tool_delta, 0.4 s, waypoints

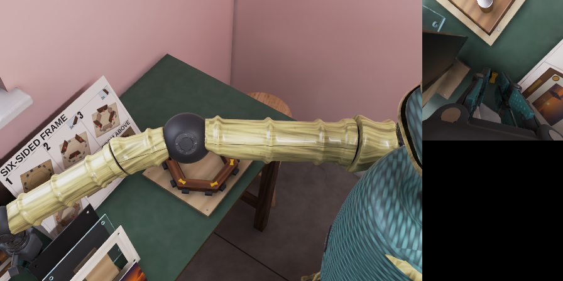R -474 1265 509, 6 100 -2, -97 7 23, 22. Base. Camera 1314, 0 81 59, 100 0 0

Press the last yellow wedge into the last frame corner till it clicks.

R502502523500500498500 B500500500
